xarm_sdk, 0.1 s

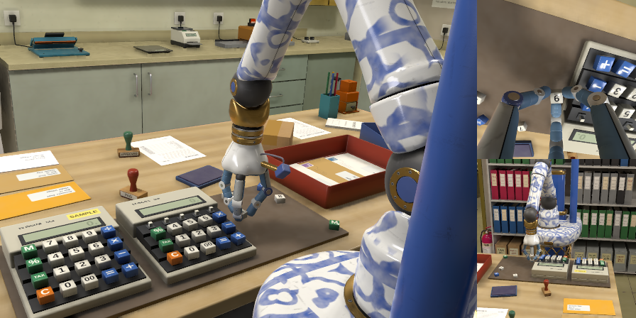R 472 0 55, 1 1 -100, 19 98 1, 20, tips 0 -19 146, 15 10 146, -15 8 145. Base. Camera -241 437 487, 80 -48 -36, -49 -87 6
arm.set_servo_cartesian([472.2, -0.2, 54.8, 179.4, 0.4, 168.8])
arm.set_gripper_position(121)
arm.move_thumb(0.0, -18.9, 145.9)
arm.move_index(15.2, 9.7, 145.9)
arm.move_middle(-15.3, 8.1, 145.3)
base.move(0.0, 0.0, 0.0)

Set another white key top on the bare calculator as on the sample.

arm.set_servo_cartesian([481.8, 40.4, 91.6, 179.7, 0.0, 159.8])
arm.set_gripper_position(32)
arm.move_thumb(0.0, -14.0, 144.0)
arm.move_index(9.6, 5.5, 143.2)
arm.move_middle(-11.1, 5.7, 143.4)
base.move(0.1, 0.0, 0.0)
